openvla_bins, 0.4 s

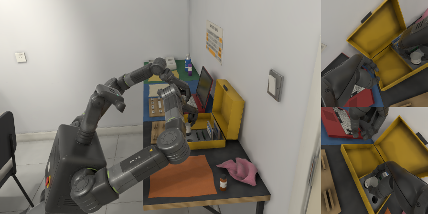R 128 85 1321, 5 91 42, 80 -29 53, 26, tips 16 25 124, 24 65 125, 6 66 125, -10 43 56, -22 41 51. L 113 -29 1426, 9 90 42, -100 10 1, 14, tips 15 -33 124, 24 -61 125, 6 -62 125, -10 -40 66, -21 -39 60. Base. Camera 713, -5 -91 -41

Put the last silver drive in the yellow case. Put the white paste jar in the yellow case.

130 135 130 124 128 133 28 128 128 128 128 128 128 128 128 128 128 128 128 128 128 128 128 128 128 128 128 128 37 128 128 128 128 128 128 128 128 128 128 128 128 128 128 128 128 128 128
